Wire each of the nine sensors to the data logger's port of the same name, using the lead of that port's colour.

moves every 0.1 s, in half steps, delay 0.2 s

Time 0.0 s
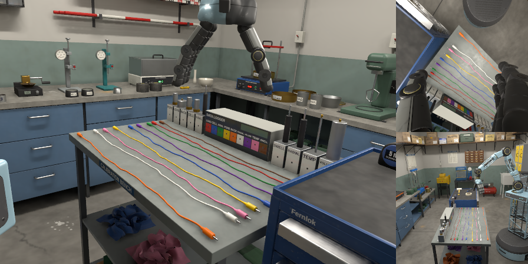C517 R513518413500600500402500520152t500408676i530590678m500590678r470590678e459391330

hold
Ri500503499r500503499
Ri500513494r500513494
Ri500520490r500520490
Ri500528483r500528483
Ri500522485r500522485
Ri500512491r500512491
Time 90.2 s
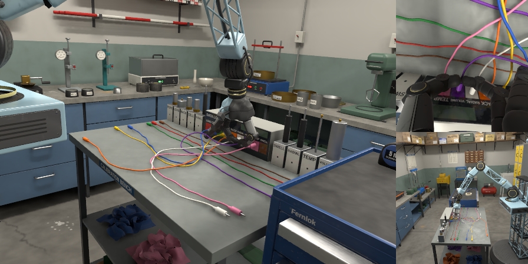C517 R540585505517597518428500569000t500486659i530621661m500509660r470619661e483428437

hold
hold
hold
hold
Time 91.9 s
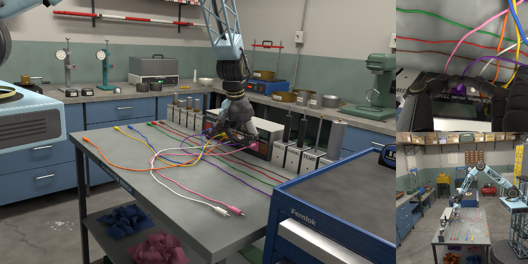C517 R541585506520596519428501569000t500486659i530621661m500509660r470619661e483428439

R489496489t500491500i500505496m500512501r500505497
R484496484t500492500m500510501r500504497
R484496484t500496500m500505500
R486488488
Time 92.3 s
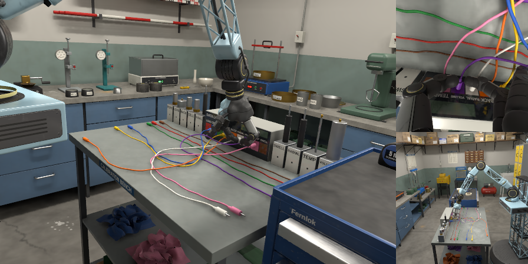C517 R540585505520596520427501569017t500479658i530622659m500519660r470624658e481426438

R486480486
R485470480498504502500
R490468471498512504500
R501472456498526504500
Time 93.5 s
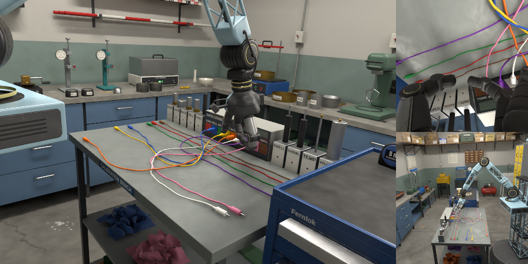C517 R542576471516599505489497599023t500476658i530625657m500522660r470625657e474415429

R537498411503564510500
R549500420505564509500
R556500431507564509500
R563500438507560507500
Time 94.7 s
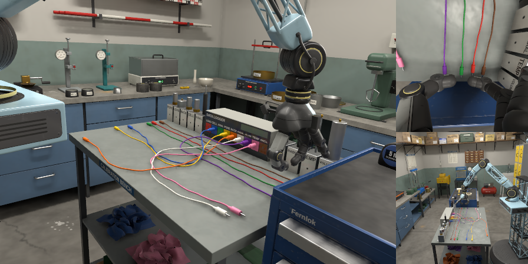C517 R564576437505600505578493563023t500476658i530625657m500522660r470625657e485421417

R489500495498500502500
R478500487499500506500
R463498474499500508500
R449496462497500512500
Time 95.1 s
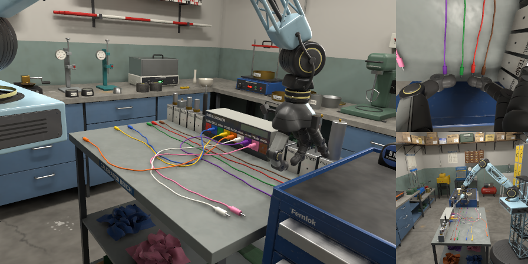C517 R563576437504600504577494563023t500476658i530625657m500522660r470625657e485421417

R434496452496500517500
R425496447496500521500
R419498443496502521500
R421498443496502521500
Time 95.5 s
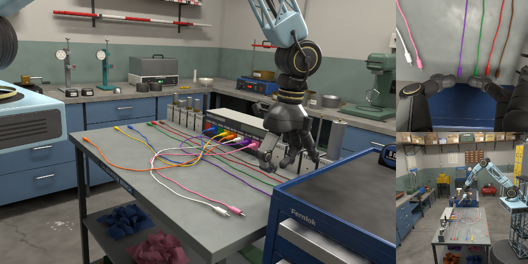C517 R551576428495600502578503563023t500476658i530625657m500522660r470625657e482417412

R429498450496502519500
R440498457496502517500
R456498469495502513500
R471498479497500510500
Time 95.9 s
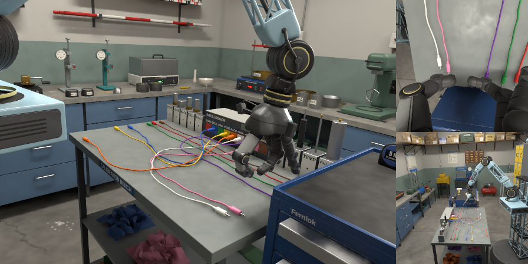C517 R535575417482598500577514562023t500476658i530625657m500522660r470625657e479414408

R487500492
R496500498500500502500
R500500502
hold
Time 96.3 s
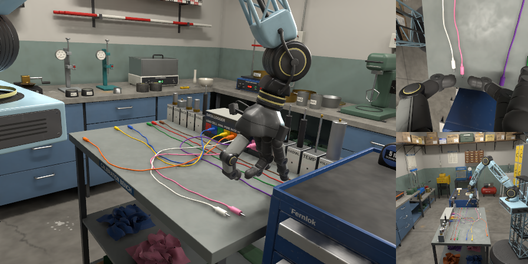C517 R529575413476597499577519561023t500476658i530625657m500522660r470625657e479414408

hold
hold
R499510506
R498524514
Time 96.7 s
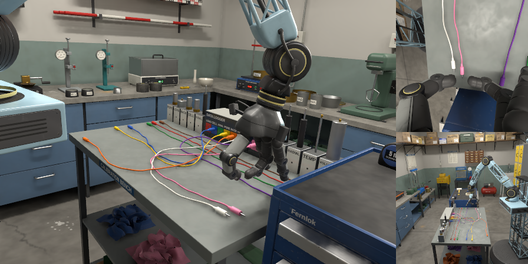C517 R530575414476597499577519561023t500476658i530625657m500522660r470625657e479414408

R495542525
R493550529
R495548523
R497538510
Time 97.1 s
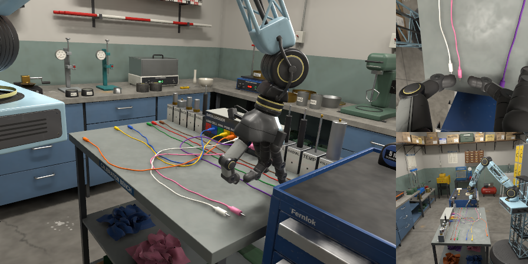C517 R529581417476597499577520561023t500476658i530625657m500522660r470625657e484418410

R494528499
R485520490
R474510481
R469498474
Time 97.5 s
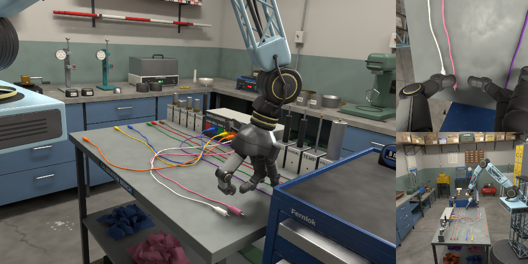C517 R528589419476597499577520561023t500476658i530625657m500522660r470625657e487422411

R473482477r500502498
R488468487r500499500
R515458504
R542456517r500501499
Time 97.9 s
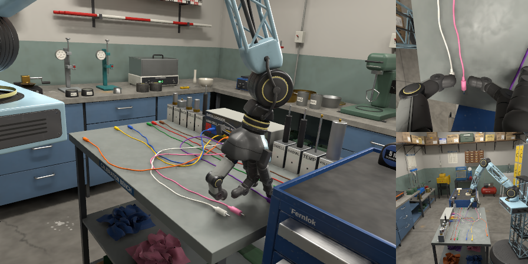C517 R522587415477597499577519561023t500476658i530625657m500522660r470626656e483418409

R568458530r500505496
R579464535r500505496
R568472530r500502498
R547482520
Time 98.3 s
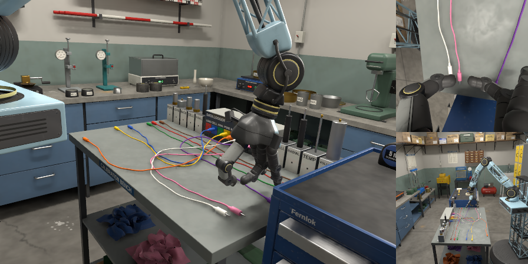C517 R532578419476597499577519561023t500476658i530625657m500522660r470624658e483417411

R523490509
Rr500502498
hold
hold
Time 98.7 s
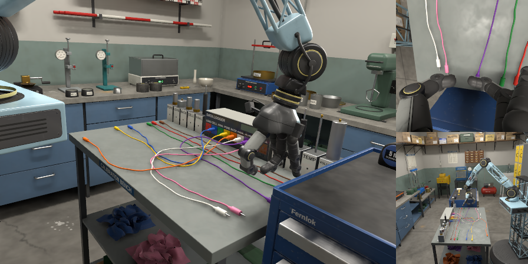C517 R541575422476597499577520561023t500476658i530625657m500522660r470622659e484419412

R497512506
R496526515
R495542523
R495552527
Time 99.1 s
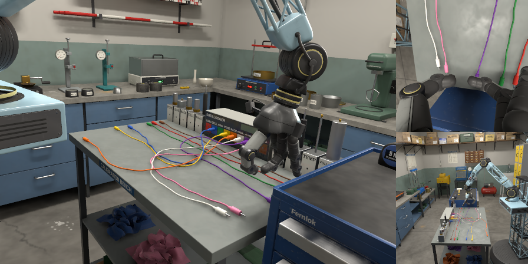C517 R540577423476597499577519561023t500476658i530625657m500522660r470623659e485420413

R494550519
R495538511
R492526499
R485518490
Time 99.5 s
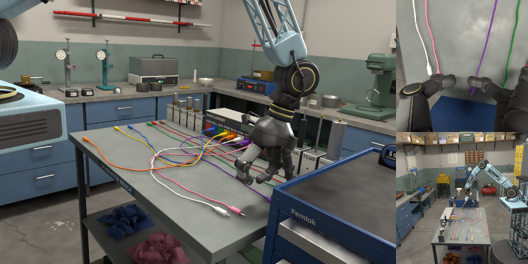C517 R540587428476597499577520561023t500476658i530625657m500522660r470623659e490426416

R473510479
R464500472r500502498
R469486476r500502498
R484472484
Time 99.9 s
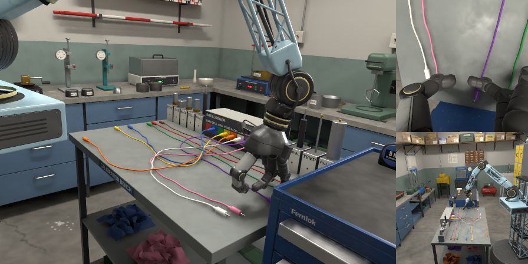C517 R536590425477597499577519561023t500476658i530625657m500522660r470624658e489425414

R510458501500500496500
R534454514501500490500
R562460527504500483500
R581472534505502477500
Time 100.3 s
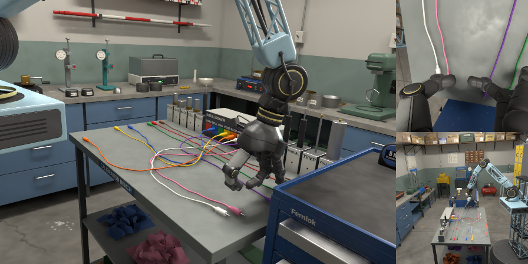C517 R535583423479598499577517561023t500476658i530625657m500522660r470623659e484419413

R593480537505502473500
R589486537505502471500
R570488532503502477500
R547490520502500484500
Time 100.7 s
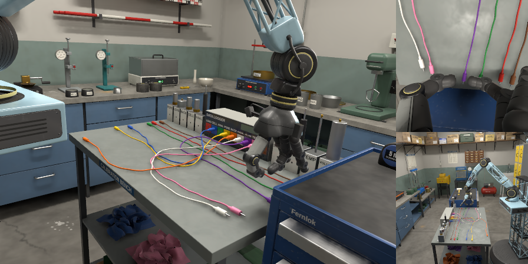C517 R552577430495600503579502561023t500476658i530625657m500522660r470623659e484419414

R524494511
R508498503502500496500
hold
hold
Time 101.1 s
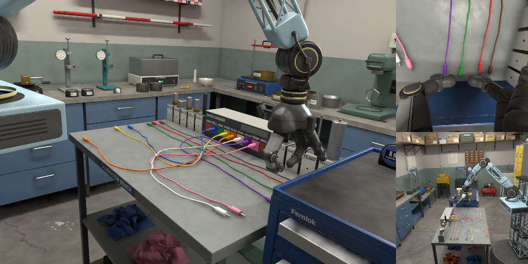C517 R561576434505600504579494561023t500476658i530625657m500522660r470623659e484419416

R498512502500502500500
R498530502498504500500
R500554504496508502500
R501570506496512502500
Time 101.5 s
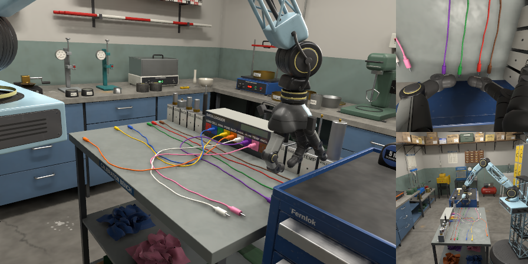C517 R560578434505600504580494560023t500476658i530625657m500522660r470623659e485421416

R499570508498510502500
R497560506498508502500
R498538502
R500522500
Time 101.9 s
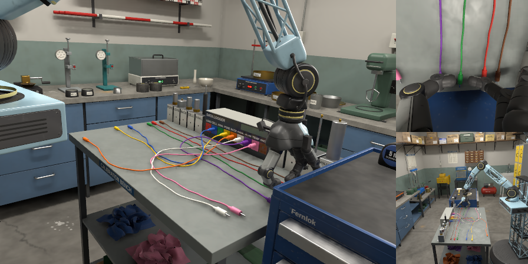C517 R561591435503600502584497554023t500476658i530625657m500522660r470623659e492430421

hold
hold
hold
hold
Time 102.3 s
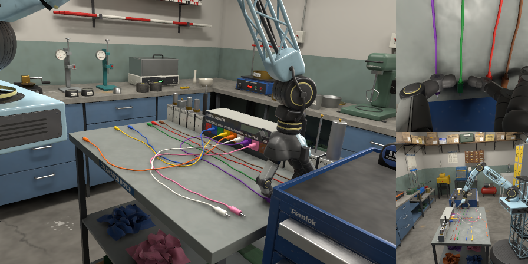C517 R561595435503600501585497553023t500476658i530625657m500522660r470623659e493432422

hold
Rt500501500
hold
Rt500504500m500497500r500502498
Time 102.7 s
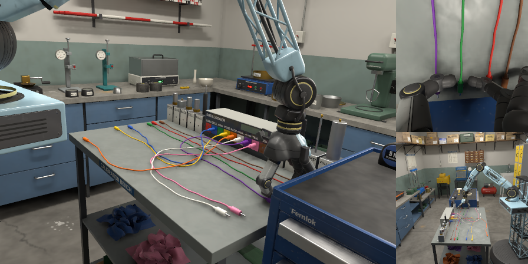C517 R561595435503600501585497553023t500476658i530625657m500522660r470623659e493432422

Rt500505500m500495500
R502500498
Rt500504500m500495500
Rt500503500m500495500
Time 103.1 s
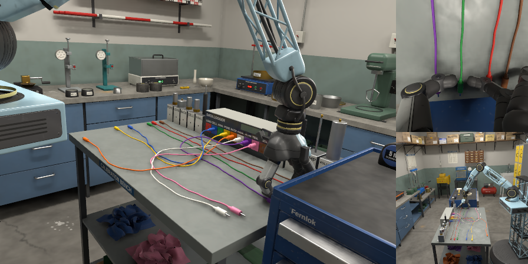C517 R561595435503600501585497553016t500479658i530625657m500519660r470622659e493432422

Rt500503500m500495500
Rt500504500m500495500
Rt500504500m500495500
Rt500504500m500495500
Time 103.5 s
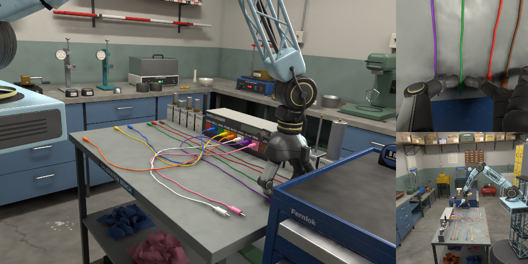C517 R561595435503600501585497553007t500483658i530625657m500513660r470622659e493432422

Rt500504500m500495500
Rt500501499i500499501m500498499r500502498
Rt500502498i500495505m500496497r500498501
R500496500t500502497i500493506m500496496r500494505
